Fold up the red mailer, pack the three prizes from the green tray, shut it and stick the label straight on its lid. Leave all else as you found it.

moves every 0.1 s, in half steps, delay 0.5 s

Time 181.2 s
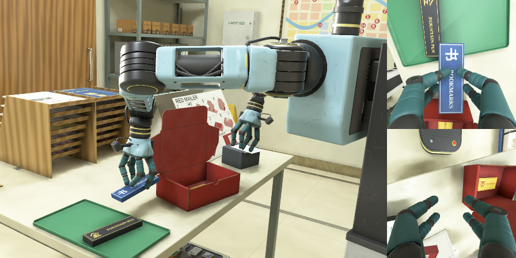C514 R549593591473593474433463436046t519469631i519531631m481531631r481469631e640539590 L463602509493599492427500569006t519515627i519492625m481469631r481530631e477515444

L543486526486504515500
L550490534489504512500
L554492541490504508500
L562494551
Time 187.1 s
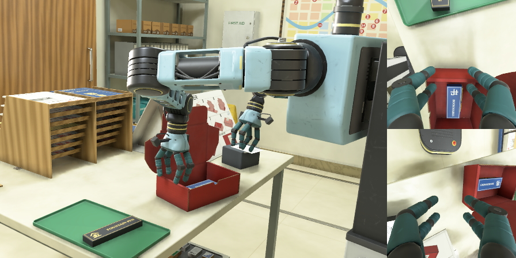C514 R550593591473593474433463436046t519469631i519531631m481531631r481469631e640539590 L487601522496600497429499571058t518537631i519463631m481462631r481538631e478518457

L404524363500492500500
L409524370500492500500e524500432
L436516405
hold
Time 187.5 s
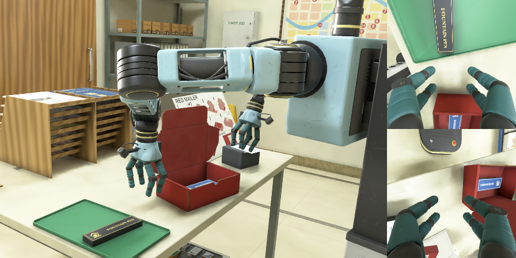C514 R549593591473593474433463436046t519469631i519531631m481531631r481469631e640539590 L467603498499600500428499569058t518537631i519463631m481462631r481538631e478516429

hold
hold
hold
hold
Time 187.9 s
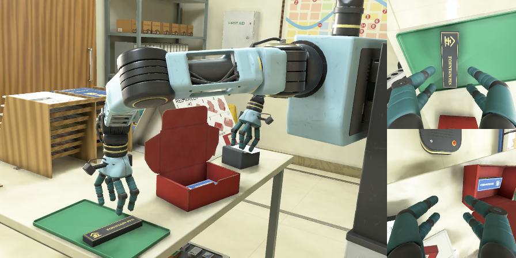C514 R549593590473593474433463436046t519469631i519531631m481531631r481469631e640539590 L452607477501600501425500566058t518537631i519463631m481462631r481538631e482516416

hold
hold
L504500501
hold
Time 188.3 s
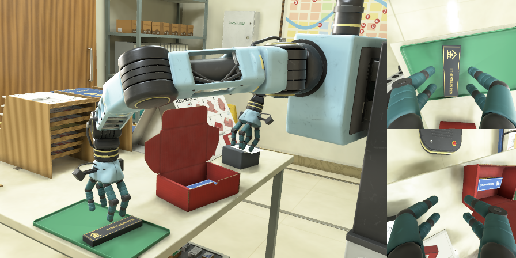C514 R549594591473593474433463436046t519469631i519531631m481531631r481469631e640539590 L450607475500600500425500566058t518537631i519463631m481462631r481538631e483516415

hold
L502498500
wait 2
L512528511
L521554523
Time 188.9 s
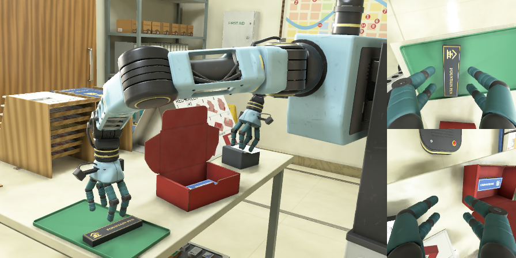C514 R549593591473593474433463436046t519469631i519531631m481531631r481469631e640539590 L451607475500600500425500566058t518537631i519463631m481462631r481538631e483516415

L523568526
L516562520
L510550509
L506540501
L504526499500502502500
hold
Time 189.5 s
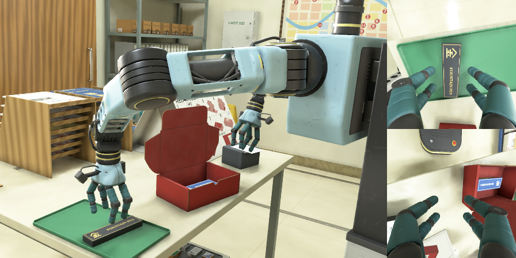C514 R550593590473593474433463436046t519469631i519531631m481531631r481469631e640539590 L452612477500600500425500566058t518537631i519463631m481462631r481538631e481519419

hold
Lt500495500i500505500m500505500r500495500
hold
Lt500495500i500505500m500505500r500495500
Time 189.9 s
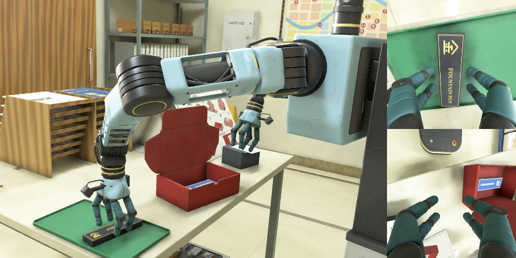C514 R549593591473593474433463436046t519469631i519531631m481531631r481469631e640539590 L454620479500600500425500566058t518537631i519463631m481462631r481538631e480521422

Lt500495500i500505500m500505500r500495500
Lt500495500i500505500m500505500r500495500
Lt500495500i500505500m500505500r500495500
Lt500498500i500505500m500505500r500495500
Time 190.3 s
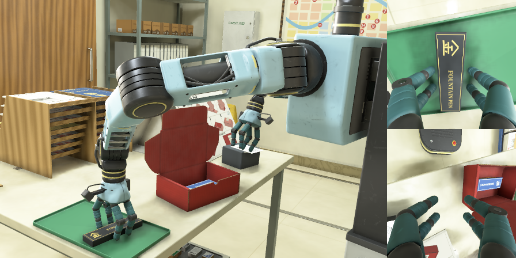C514 R549593591473593474433463436046t519469631i519531631m481531631r481469631e640539590 L454622479500600500425500566053t518535631i519465631m481464631r481536631e480522423

Lt500500499i500499500m500499500r500495500
Lt500495499i500506499m500506499r500495499
Lt500489497i500516496m500516496r500486496
Lt500483496i500526492m500526492r500477493
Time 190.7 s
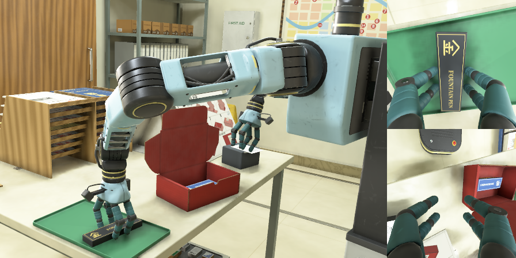C514 R549593591473593474433463436046t519469631i519531631m481531631r481469631e640539590 L454622479500600500425500566043t518529631i519470631m481470631r481530631e480522423

Lt500483495i500526491m500526491r500476492
Lm500525492
Li500525492
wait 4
L502494498
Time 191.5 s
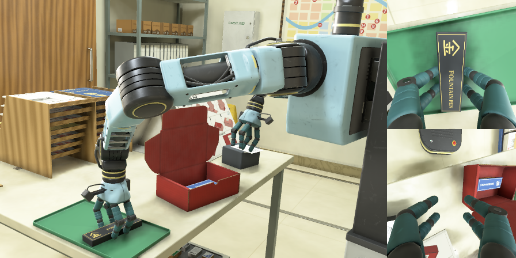C514 R549593591473593474433463436046t519469631i519531631m481531631r481469631e640539590 L454622479500600500425500566038t518527631i519472631m481472631r481527631e480522423

L502482498
L502464500
L502444500
L500432500
L502444498
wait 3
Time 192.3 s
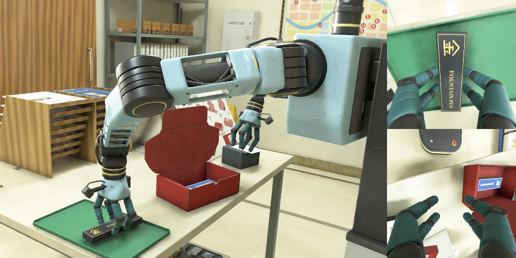C514 R549593591473593474433463436046t519469631i519531631m481531631r481469631e640539590 L454618479499600500425500566038t518527631i519472631m481472631r481527631e481520421

hold
R495486497506480508500t500505500i500495500m500495500r500505500 L531480542500502500500e490490524
R489474495511462515500 L561464584500504500500e483488549
R483464494516446520500t500505500i500495500r500505500 L586450618500506500500e478486571
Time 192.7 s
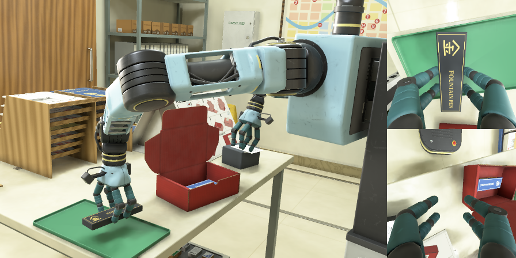C514 R550593590473593474433463436046t519469631i519531631m481531631r481469631e640539590 L454611479499600500425500566038t518527631i519472631m481472631r481527631e481518418

R482464496517440522500t500504499i500493498m500493498r500507498 L594452626500508500500e478492585
R481462496517438522500t500501500i500499500m500498500r500501500 L598458629500508500500e482496598
R481460494517438522500m500501500 L602466628e486494606
R481460494517440522500m500502501 L604478627500504498500
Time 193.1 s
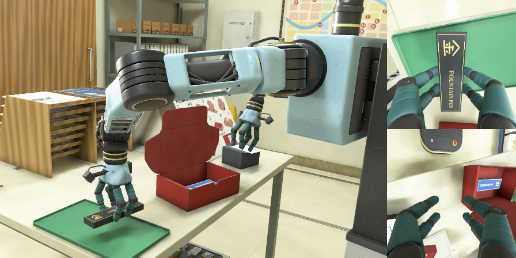C514 R548592590472593475440463429040t519472631i519528631m481528631r481472631e639538590 L457609484500600500426500567038t518527631i519472631m481472631r481527631e480517421

R481460494517440522500m500501500 L609486625500504498500
R479460493517440522500 L611492626
R479462493517440522500 L611496626502504500500e524512635
R479462493517440522500 L611498626e537512636
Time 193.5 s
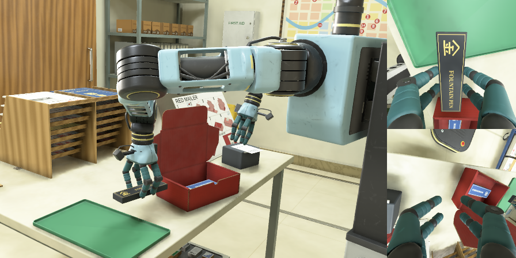C514 R545586590470592474468464412033t519475631i519524631m481524631r481476631e638538591 L471602503499600499428500570038t518527631i519472631m481472631r481527631e478516431

R481462494517440522500 L609502624e549516634
R479460493518440521500 L598518609502502498500e555526617
R476462497516442520500 L579540586
R468466505514448520500 L551564555
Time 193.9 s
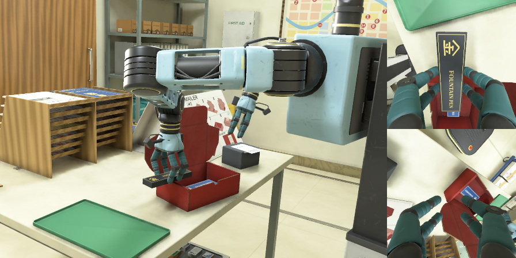C514 R541579589468590472510473404035t519474631i519525631m481525631r481474631e635537592 L491600527500600499430501571038t518527631i519472631m481472631r481527631e478517457

R460468515512454517500 L528574529
R449472527513462515500 L510566510
R445476535511468513500 L502548500
R459484527508480508500
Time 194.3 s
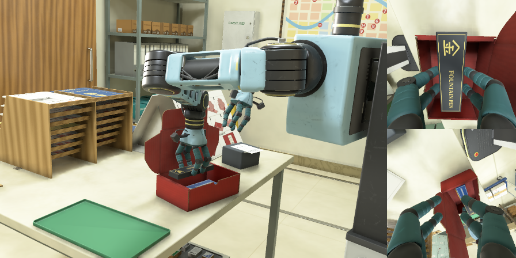C514 R538574588467589470541484410035t519474631i519525631m481525631r481474631e632536592 L506602544500600499431501572038t518527631i519472631m481472631r481527631e484519474

L499510496
R493496503 L499502496
hold
hold
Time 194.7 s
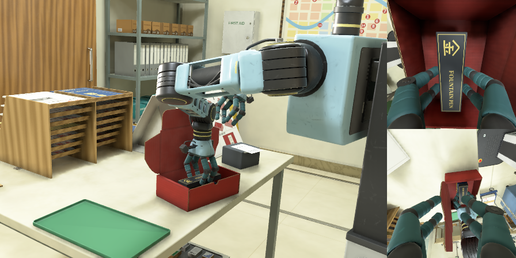C514 R530569592467588467566496425035t519474631i519526631m481525631r481474631e622535592 L511614550501600499431501572038t518527631i519472631m481472631r481527631e492528483

R500500498500500500500
hold
hold
hold
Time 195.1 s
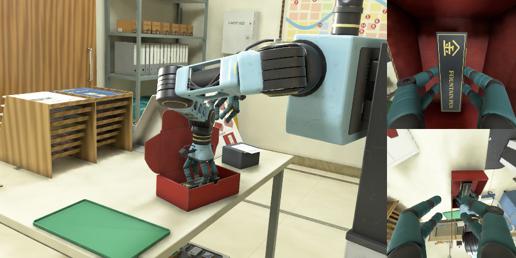C514 R527568594467588467569499428035t519474631i519526631m481525631r481474631e618534592 L511615550500600500431500572038t518527631i519472631m481472631r481527631e492528483

hold
hold
L499498496
hold
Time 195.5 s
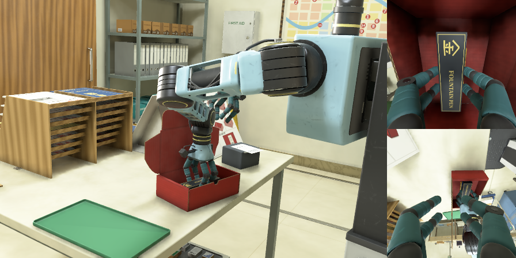C514 R527568594467588467569499428035t519474631i519526631m481525631r481474631e618534592 L511615550500600500431500572038t518527630i519472631m481472631r481527631e492528483

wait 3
R499512487502502502500t500505500i500494500m500495500r500505500 Lt500492498i500513497m500513497r500488497
R495526476 Lt500499500i500499500m500499500r500499500
R490540471t500505500r500505500 Lt500502500i500498500m500498500r500502500
R484546472i500495499m500495499r500506499 Lt500504500i500496500m500496500r500504500
R481548477t500508498i500487496m500488496r500513496 Lt500507500i500494500m500494500r500507500
R482548479t500502499i500495499m500496499r500504499 L500494498t500507500m500494500r500507500
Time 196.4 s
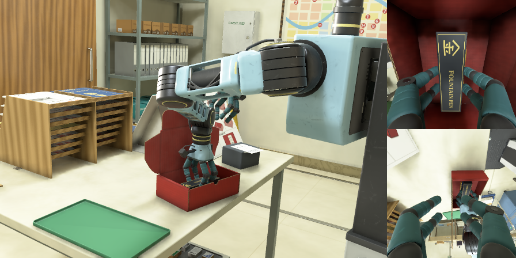C514 R527568594467588467569499428035t519474631i519525631m481525631r481474631e618534592 L510615550500600500431500572038t518527631i519472631m481472631r481527631e492528482

R487534485t500508498i500488496m500488497r500512496 L500476498i500497500m500497500r500505500
Rt500502501i500499502m500500502r500501502 L499450496t500495500i500505500m500505500r500495500
Ri500499502m500500502 L489422483502500498500t500495500i500505500m500505500r500495500e474454480
Rt500501502i500500503m500501503r500500503 L474404469505500497500t500495500i500505500m500505500r500495500e461448456
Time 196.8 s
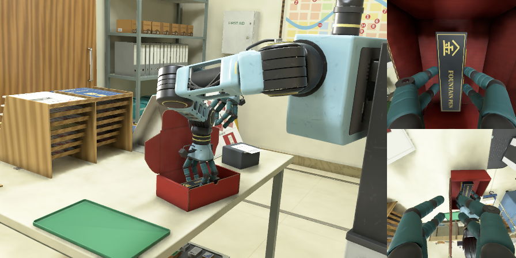C514 R525574591466588468568500427022t519480631i519519631m481519630r481481631e618537591 L510615550500600500431500572045t518530631i519468631m481468631r481530631e492528482

Rt500503501i500497501m500498501r500503501 L446402449508502492500t500495500i500505500m500505500r500495500e447448420
Rt500504500i500496500m500496500r500505500 L418410428514502485500t500498500i500503500m500503500r500497500e440456386
Rt500505500i500495500m500495500r500506500 L398416415517502479500t500492498i500514497m500514497r500487497
Rt500505500i500496500m500495500r500501500 L391416413520502476500t500498499i500504499m500504499r500496499
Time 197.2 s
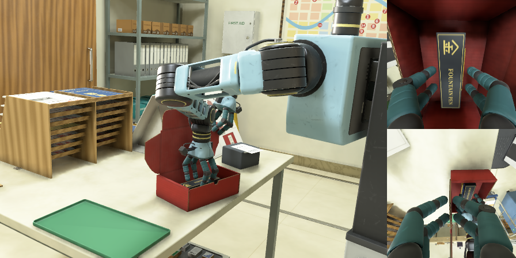C514 R523580589466588468568500427007t519487630i519510629m481511629r481489629e617539590 L510610550500600500431500572050t518533631i519467631m481467631r481533631e490525481

Rt500505500i500500499m500495500 L386412423523502472500t500492498i500512497m500512497r500488497
Rt500506497i500491495m500492496r500510495 L386408435525502471500t500501501i500497501m500497501r500503501
Rt500513493i500479488m500481489r500523488 L386408451528500469500t500502502r500504502
Rt500519488i500469480m500472481r500532480 L390412471528500469500t500499502i500500502m500500502r500501502
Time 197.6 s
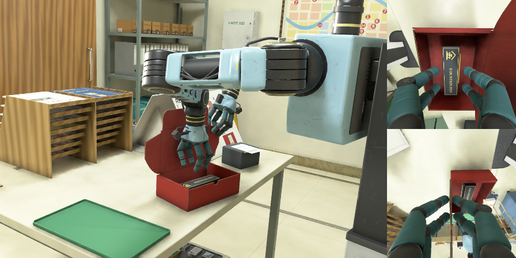C514 R523580589466588468568500427002t519489631i519508631m481510631r481491631e617539590 L501595542505600506431499573040t518528631i519472631m481472631r481528631e480516464

Ri500469480m500472481r500531480 L404430507522500474500r500498501
Rr500530480 L423456540517500481500t500498500i500501500m500501500r500499500e499498547
Re498494502 L459496554510500490500t500494498i500508498m500508498r500491498
L489528549t500499500i500501500m500501500r500499500
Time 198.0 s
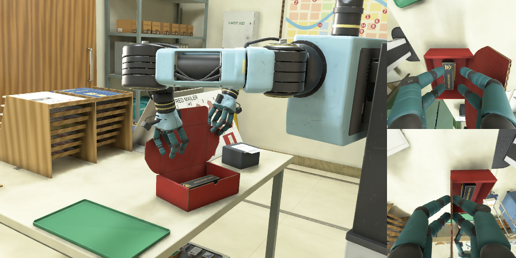C514 R523580589466588468568500427000t519493631i519507631m481507631r481492631e617539590 L483580530520596519432500573027t518523630i519479630m481479630r481520629e477514442

L514552536t500495499i500508498m500508498r500493498
L523562526502500500500t500497501i500502501m500502501r500498501
L519546515t500496501i500503501m500503501r500497501
L511526507t500497500i500502501m500502501r500498501
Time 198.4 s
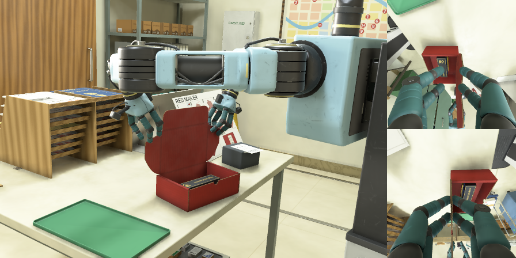C514 R523580588466588468568500427000t519493630i519506631m481506630r481494631e617540590 L469570530533590530432501573026t518522631i519479631m481479631r481521631e477515442

L506508501t500495500i500504500m500504500r500496500
Lt500495500i500505500m500505500r500495500
Lt500495500
Lt500495500i500504500m500504500r500496500
